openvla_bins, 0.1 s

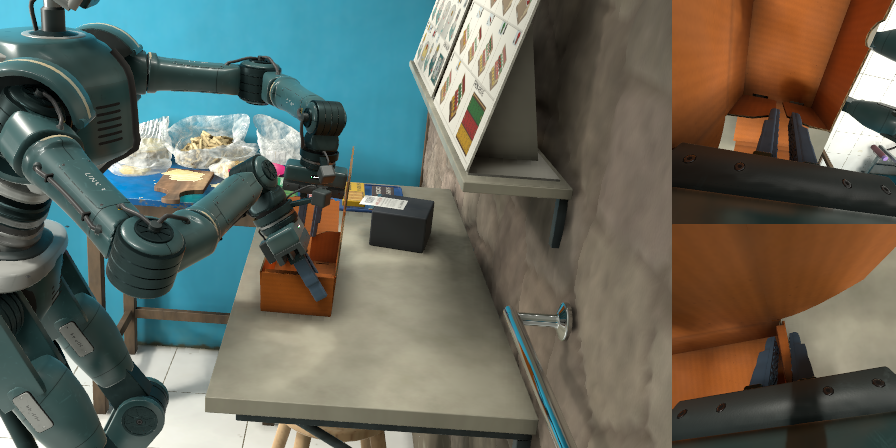R -28 107 1310, 49 86 16, -3 20 -98, 15. L -52 8 1495, -16 93 34, -99 -16 -2, 13. Base. Camera 603, 7 -93 -35

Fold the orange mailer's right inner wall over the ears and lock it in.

128 132 129 128 127 129 27 128 128 128 128 128 128 32 128 128 128
